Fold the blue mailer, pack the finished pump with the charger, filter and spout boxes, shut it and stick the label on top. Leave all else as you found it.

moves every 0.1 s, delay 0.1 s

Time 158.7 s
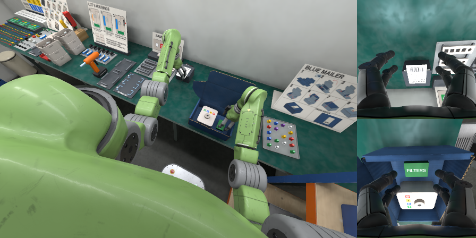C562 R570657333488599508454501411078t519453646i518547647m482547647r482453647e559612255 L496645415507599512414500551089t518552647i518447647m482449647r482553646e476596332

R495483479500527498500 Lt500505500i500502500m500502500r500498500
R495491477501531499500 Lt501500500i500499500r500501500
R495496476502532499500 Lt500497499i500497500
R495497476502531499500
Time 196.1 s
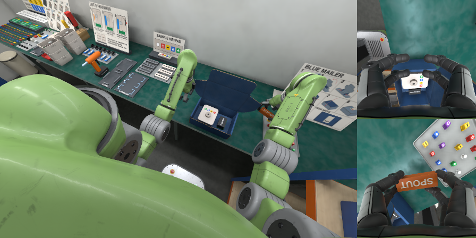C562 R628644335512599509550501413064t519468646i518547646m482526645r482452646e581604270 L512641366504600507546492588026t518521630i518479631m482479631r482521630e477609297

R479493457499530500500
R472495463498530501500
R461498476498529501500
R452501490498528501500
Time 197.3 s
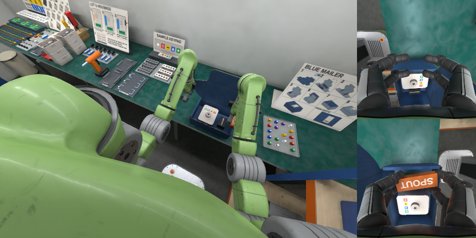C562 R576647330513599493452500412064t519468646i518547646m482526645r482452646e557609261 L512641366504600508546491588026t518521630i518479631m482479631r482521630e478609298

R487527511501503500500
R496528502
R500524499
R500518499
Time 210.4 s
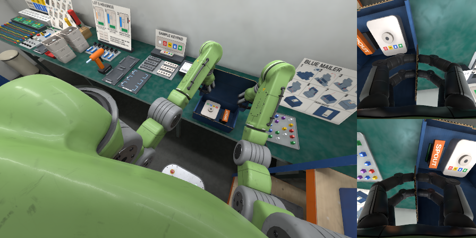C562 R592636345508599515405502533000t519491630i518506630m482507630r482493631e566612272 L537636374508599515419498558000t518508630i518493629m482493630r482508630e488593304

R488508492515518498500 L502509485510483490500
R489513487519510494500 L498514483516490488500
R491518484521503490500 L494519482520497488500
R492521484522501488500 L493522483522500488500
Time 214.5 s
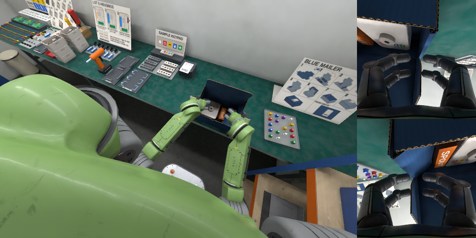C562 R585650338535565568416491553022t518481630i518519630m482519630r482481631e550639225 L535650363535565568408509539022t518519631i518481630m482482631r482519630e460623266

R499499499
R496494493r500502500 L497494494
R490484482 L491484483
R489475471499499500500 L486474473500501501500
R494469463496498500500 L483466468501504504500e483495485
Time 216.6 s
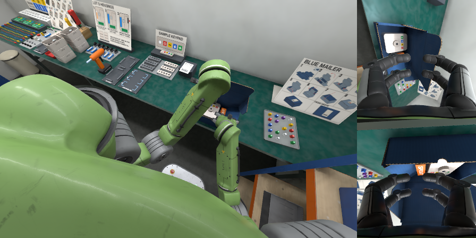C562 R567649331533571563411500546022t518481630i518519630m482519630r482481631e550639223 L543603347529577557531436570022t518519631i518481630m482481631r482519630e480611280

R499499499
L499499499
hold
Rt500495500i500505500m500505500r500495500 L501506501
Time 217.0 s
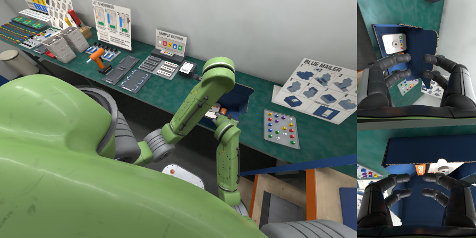C562 R567648331532571563411500546022t518481630i518519630m482519630r482481631e550639223 L544602347529577557535436568022t518519631i518481630m482481631r482519630e482610281

Rt500493500i500507500m500507500r500493500 L503519504
L506527509500499500500
L509529516
L512523523
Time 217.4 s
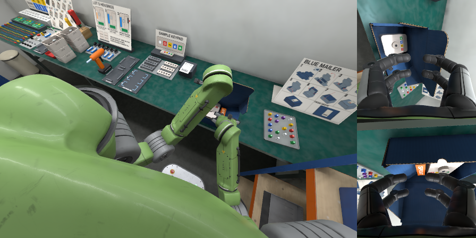C562 R567648331532571563411500546035t518475630i518525630m482525631r482475631e550639223 L547611350529577557535436569022t518519631i518481630m482481631r482519630e482614281

L515511530
L517502534
L517498535
L517497535
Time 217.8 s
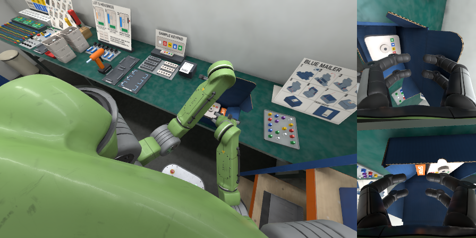C562 R567648331532571563411500546036t518474630i518526630m482526631r482474631e550639223 L553616364528577557535436569022t518519631i518481630m482481631r482519630e487614288

L518498535
R504501500496500502500 L518499535t501500500
R513503502487500507500 L518499536
R520503504481500510500 L517500536
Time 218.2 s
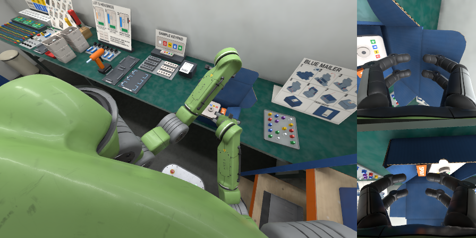C562 R568649331531575559411500546036t518474630i518526630m482526631r482474631e550639224 L562616380528577557535437569022t518519631i518481630m482481631r482519630e495609298

R522503505478500511500 L517503536
R522504504477500511500 L517505535
R522504504478500511500 L517508534
R522503504479500511500 L515510530
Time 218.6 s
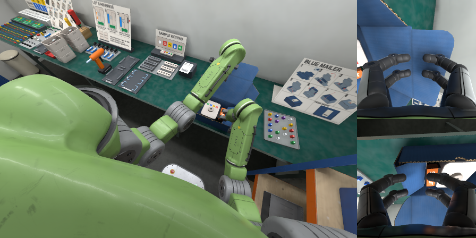C562 R577652332516594531411500545036t518474630i518526630m482526631r482474631e553632243 L569618396528577557535437569022t519519631i518481630m482481631r482519630e502603308

R520503503480499510500 L512510524
R514502502485499508500 L508507516
R506501500492500504500 L503502507
Lt499501500
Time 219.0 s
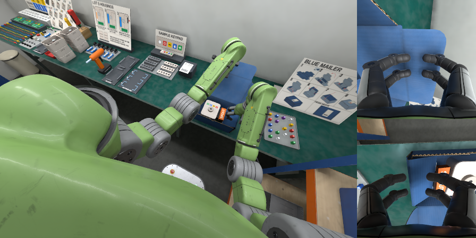C562 R584653332503600507410500545036t518474630i518526630m482526631r482474631e561621259 L574622405528577557535436569021t519518630i518481630m482481631r482519630e506598315

hold
Lt499502500
hold
L500501500
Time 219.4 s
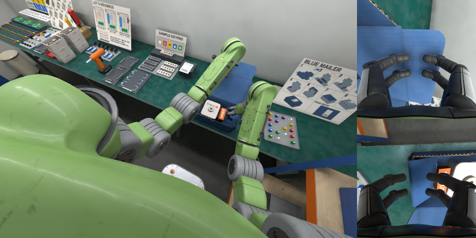C562 R585653333503600506411500545036t518474630i518526630m482526631r482474631e562620260 L574622405529577557535436568022t518519630i518481630m482481631r482519630e506598315

R500500500 L500502501t500501501
R500500500
L500500499
R499499499 Lt500500501
hold
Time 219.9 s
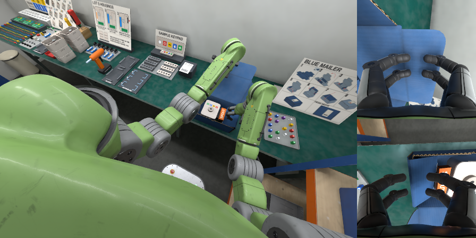C562 R585654333503600506411500545036t518474630i518526630m482526631r482474631e562620260 L574623406529577557535436568023t518520630i518481630m482481631r482519630e506598315

Lt501499501
R500502499 L499500500
R501510498499500501500 Lt501499500
R502517497498500501500
R501521498497500501500
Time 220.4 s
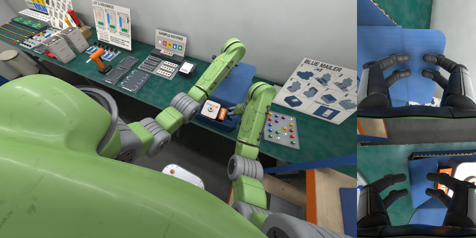C562 R585656332502600505411500545036t518474630i518526630m482526631r482474631e562621260 L574623406529577557535436568022t519519631i518481630m482481631r482519630e506598315

R500521500498500501500
R498520500498500501500
R497517500 L499499499
R498511499i500500501
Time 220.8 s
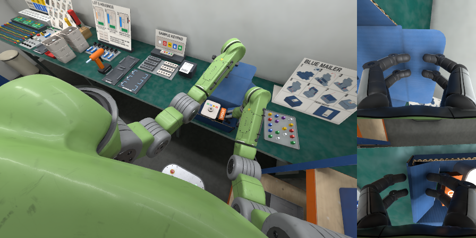C562 R585665332500600501411500545036t518474630i518526630m482526630r482474631e562624261 L574623406529577557535436568022t519519631i518481630m482481631r482519630e506598315

R499503499500500500500
R500500499 Lt499501500
hold
Rt500504500r500503500
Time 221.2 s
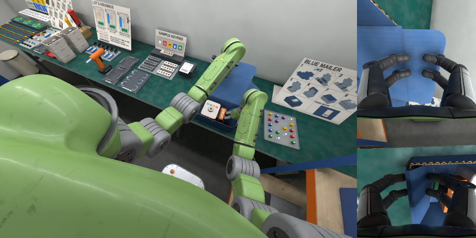C562 R585668332500600500411500545037t518474630i518527631m482527630r482474631e562625261 L574623406529577557535436568022t519519631i518481630m482481631r482519630e506598315

R500500499t500505500r500505500
R501501499r500505500
R501502499t500503500r500505500
R501503499r500505500
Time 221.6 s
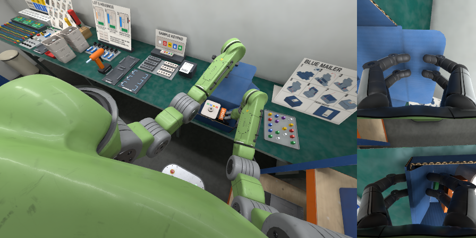C562 R585668332500600500411500545032t518478630i518527631m482527630r482478631e562625261 L574623406529577557535436568022t518519630i518481630m482481631r482519630e506598315

R501503498r500505500
R501502498t500502500r500505500
R501502498r500505500
R501502499t500502500r500505500
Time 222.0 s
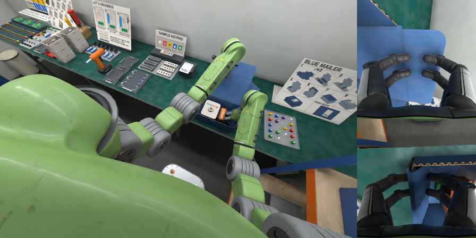C562 R585669332500600500411500545030t518480630i518527631m482527630r482484631e562625260 L574623406529577557535436568022t518519630i518481630m482481631r482519630e506598315

R500502499t500502500r500505500 Lt501500501
R500502499r500500499
Rt500502500r500499499
Rr500499500
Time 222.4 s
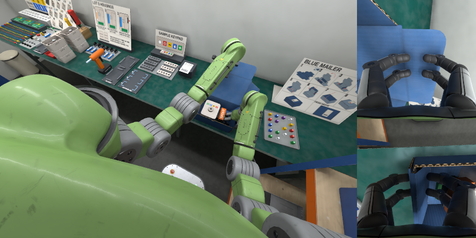C562 R586670332500600500411500545028t518483630i518527631m482527630r482487631e562626260 L574623406529577557535436568022t519519631i518481630m482481631r482519630e506598315

Rt500502500
Rt500502500
Lt500501500
Rt500502500
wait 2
R500499498t501500498i500493497m500494498r500506497
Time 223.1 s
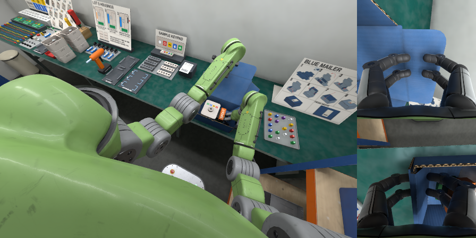C562 R586670332500600500411500545025t518486631i518527631m482527630r482486631e562626260 L574623406529577557535436568022t519519631i518481630m482481631r482519630e506598315

Rt501507495i500482492m500483493r500516491 Lt499500500
Rt500513490i500474485m500474486r500524483
Rt500513491i500477486m500477486r500523482
Rt500510495i500483491m500483491r500521485
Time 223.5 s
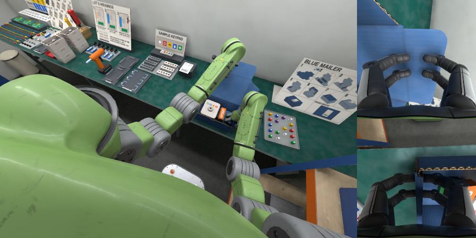C562 R586671331500600500411500545006t518493625i518514625m482514625r482493627e562626260 L574623406529577557535436568022t518519631i518481630m482481631r482519630e506598315

Ri500483492m500483492r500521486
Rt500504498i500491497m500492497r500511494
Rt500499500i500500499m500500499r500500499
Rt500498500i500501499m500501499r500499499
Rt500498499i500502499m500502499r500499499
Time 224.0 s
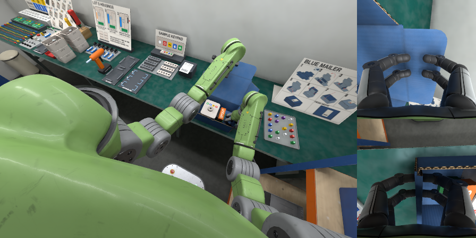C562 R586670332500600500411500545005t519493627i518514627m482514627r482493629e562626260 L574623406529577557535436568022t518519630i518481630m482481631r482519630e506598315

Ri500501499
Rr500500499
hold
Rm500499499 Lt501501500
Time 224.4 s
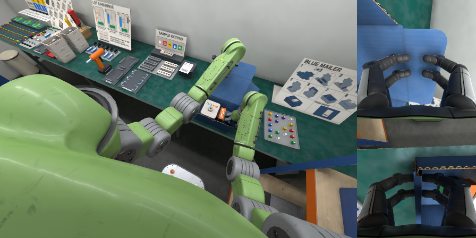C562 R586670332500600500411500545010t519490626i518517626m482517626r482491628e562626260 L574623406529577557535436568022t518519630i518481630m482481631r482519630e506598315

Rr500501499 Lt501501501
Ri500498499
Rm500498499r500501499
hold
Rt499500499i500498498r500502498
hold
Ri500498498
Ri500498499m500498499
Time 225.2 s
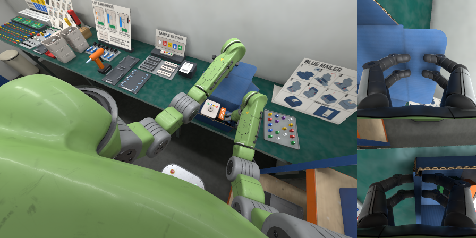C562 R586671332500600500411500545010t518490626i518516625m482517626r482491627e562626260 L574623406529577557535436568022t519519631i518481630m482481631r482519630e506598315

R500501500
R500504501498500501500i500498499
R500506501497500502500t500500501m500498499 Lt499500500
R500507501497500502500
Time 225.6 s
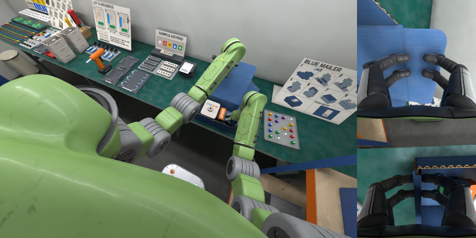C562 R586671332500600499411500545010t518490625i518516625m482516625r482491627e563626261 L574623406529577557535436568022t519519631i518481630m482481631r482519630e506598315

R501508502497500501500t501501501r500502500
R501509501498500501500
R500506500498500501500i500499500
Ri500499501m500499500
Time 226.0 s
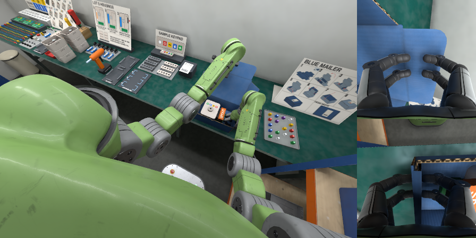C562 R587675333497600495411500545009t518490626i518516625m482516625r482491627e564625263 L574623406529577557535436568022t518519631i518481630m482481631r482519630e506598315

Rt500501499
hold
Rt500499502i500502503m500502503r500498504
Rt500502501i500495501m500495501r500507498 Lt501500500
Rt500509497i500485494m500485495r500516491
Rt500514491i500478486m500478487r500522482
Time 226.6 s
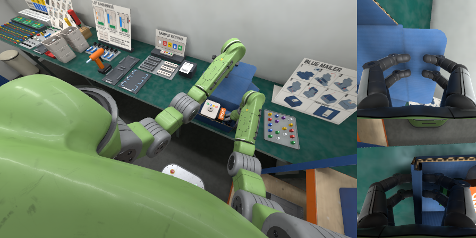C562 R587675333497600494411500545010t519490628i518516627m482517627r482491629e564625264 L574623406529577557535436568022t518519631i518481630m482481631r482519630e506598315

Rt500512492i500481488m500481488r500520484
hold
hold
R499501499497500502500t499510493i500483489m500483490r500519486
R498502499494500503500t499506496i500488493m500488494r500514491
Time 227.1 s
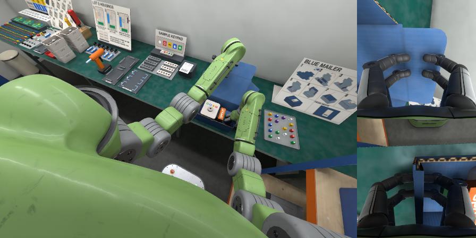C562 R586675333497600494411500545005t519493627i518514627m482514627r482493628e564625264 L574623406529577557535436568022t519519630i518481630m482481631r482519630e506598315

R498503498493500503500t500504498i500492496m500492497r500510494
R498504497492500504500t500502499i500494497m500495499r500507496
R497506497491500505500t500501500i500496498m500497500r500505498 Lt499500500
R497506496492500504500t500500499i500498498m500498500r500504499
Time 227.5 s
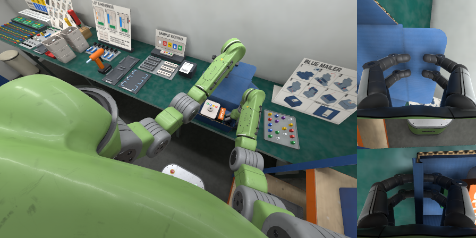C562 R586676333492599485411500545005t518492628i518514628m482514626r482492627e566621269 L574623406529577557535436568022t519519630i518481630m482481631r482519630e506598315

R497507496494500503500t500499500i500499499m500500501r500503500
R497508496495500502500r500502500
R498507497496500502500t500499501i500501501m500501501
R498506497497499502500r500501500
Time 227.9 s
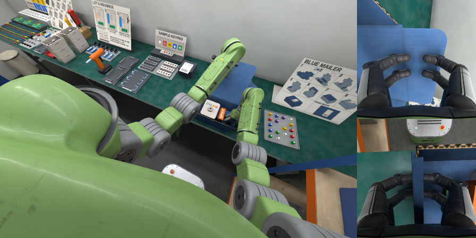C562 R586678331488596475411500545007t518491628i518514627m482514627r482492628e567618273 L574623406529577557535436568022t518519630i518481630m482481631r482519630e506598315

R498505497 Lt500501501
Ri500501501m500501500
Rt500502500i500499501m500499500r500504500
hold
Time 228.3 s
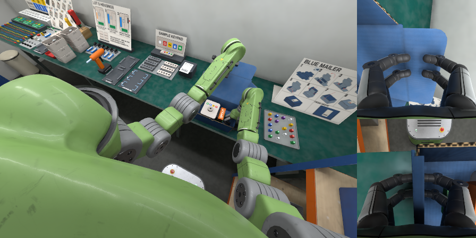C562 R586678332487596474410500544008t518490629i518515628m482515628r482491628e568617275 L574623406529577557535436568022t518519631i518481630m482481631r482519630e506598316

Ri500498500
hold
Rt500502500i500497499m500498500r500504498 Lt501501500
R498505497496500502500t500503499i500496498m500496499r500506497
R498505497494500503500
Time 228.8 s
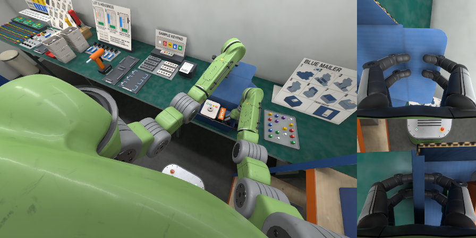C562 R586678332487596474410500544007t518492629i518514628m482515628r482492629e568617275 L574623406529577557535436568022t518519631i518481630m482481631r482519630e506598316

R497506497493500503500 Lt500500501
R497507497492500504500
R498507497491500504500
R497508496491500504500
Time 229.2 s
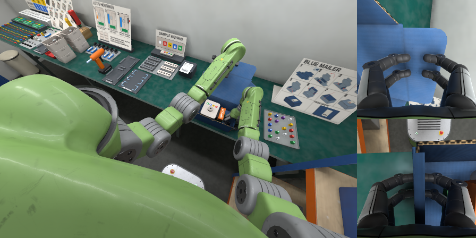C562 R586678332485594470411500545006t518492629i518514628m482514628r482492629e570615278 L574622406529577558535436568022t519519631i518481630m482481631r482519630e507598316

R497508496492500504500
hold
hold
hold
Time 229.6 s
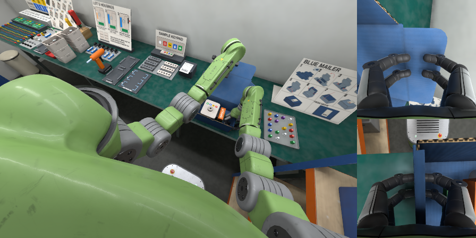C562 R586678332483593469411499545006t518492629i518514628m482514629r482492629e571613280 L575623406529577558535436568022t519519631i518481630m482481631r482519630e507598317

Lt500500499
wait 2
R497505496t500507495i500490495m500490495r500512493
R497502496t500512491i500482489m500482489r500520486
R497501496t500514489i500479486m500479486r500523483
Rr500523482
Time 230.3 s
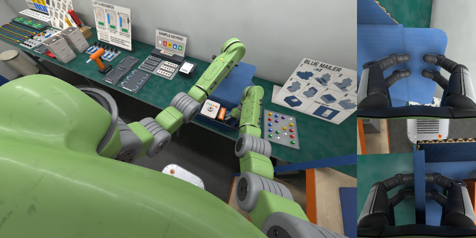C562 R586677332483593468411499545005t518493629i518513628m482513628r482492629e570613280 L574623406529577557535436568022t519519630i518481630m482481631r482519630e506598316

Lt499500501
Rm500479485
R497506496
R497508496
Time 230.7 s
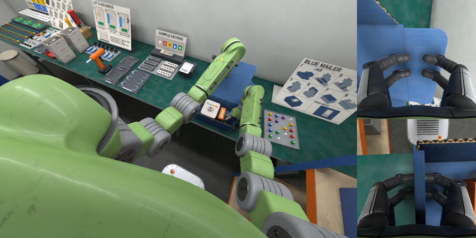C562 R586677331482593467411499545004t518493629i518513628m482513628r482493629e570612280 L574623406529577557535436568022t518519631i518481630m482481631r482519630e506598316

R497510496
R497511496494499502500
R497512496
R497513496
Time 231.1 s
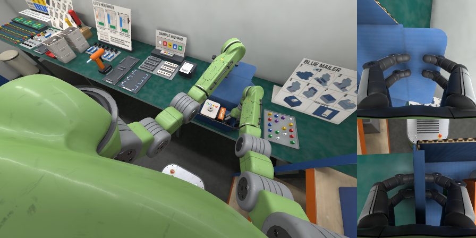C562 R586678332483593468411499545004t518493629i518513628m482513628r482493629e571613281 L575622406529577558535436568022t518519631i518481630m482481631r482519630e507598317

hold
hold
hold
Rt500507495i500488494m500488494r500513492 L505507511t501500500
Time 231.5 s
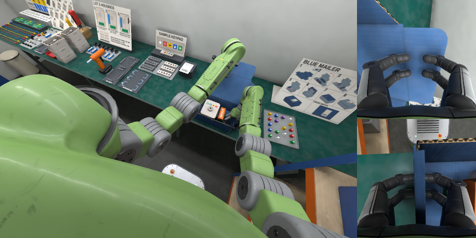C562 R586678333483593468411499545004t518493629i518513628m482513628r482492629e571613281 L575622407529576558535436568022t518519631i518481630m482481631r482519630e507598317

Rt500500501i500499500m500499500r500501500 L509513519
R498510496495499502500t500499500i500501500m500501500r500499500 L510517522
R498507497498499500500t500498500i500502500m500502500 L509519520
R498503497499499499500t500498499i500502500m500502500r500498500 L508520518t500501501
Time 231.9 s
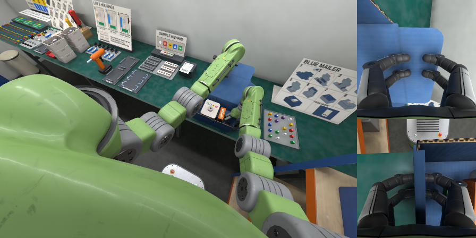C562 R586678332484594470411499545007t518491630i518514629m482514629r482491629e571614280 L578628413529577557535436569021t519518630i518481630m482481631r482519630e509595320

R498499497500499499500t500497500i500502500m500503500r500498500 L507520514
R498496497501500499500t500497500i500503500m500503500r500497500 L505518510
R499494497502500498500i500503500 L503515507m500499500
R499495498t500496500i500502500m500501500r500495500 L500508503t500500499
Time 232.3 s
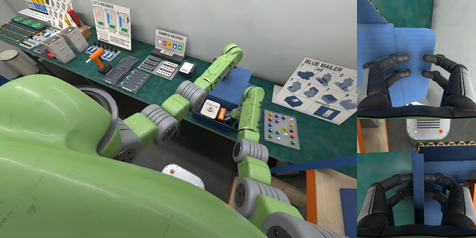C562 R585677331486595474411499545013t518488629i518517629m482518629r482489629e568616274 L581637418528577557535436569022t519519631i518481630m482481631r482519630e511591323

R499497499t500496501i500500501m500499501r500496501 L498500499
Ri500498501m500498501r500496501 L495488491
Rm500498501 L491477483
Ri500498501m500499501 L489470477
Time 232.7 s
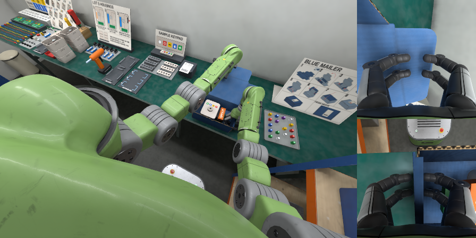C562 R585676331487596474411500545017t518484630i518517630m482517630r482485630e568616274 L580634417529577557535436568022t519519630i518481630m482481630r482519630e511591323

Ri500499501 L487468473
L485469470
L484473470
L486478474
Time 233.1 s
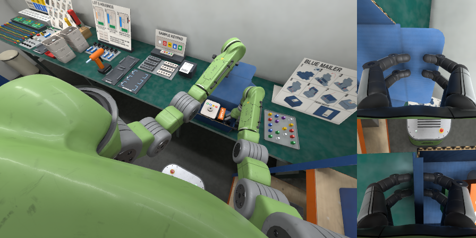C562 R586676331487596474411500545016t518484630i518516631m482517631r482484630e568616274 L574621405529576558534435568022t519519630i518481630m482481630r482519630e506597316

L490483479
L495490488
L498496495
hold
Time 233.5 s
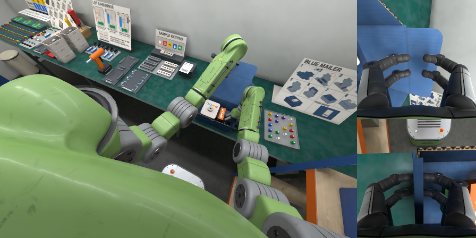C562 R586676331487596474411500545016t518484630i518516631m482517631r482484630e568616275 L571615398529576558535436568022t519519630i518481630m482481630r482519630e504599311

L499499499
hold
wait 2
L498498498
hold
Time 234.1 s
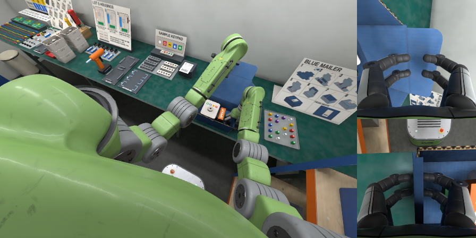C562 R586676331487596474411500545016t518484630i518516631m482517631r482484630e568616274 L570615398529577557535436568022t519519630i518481630m482481630r482519630e504599311

hold
hold
L492498497494491494500t500504500i500496500m500496500r500504500
L484497494488482489500
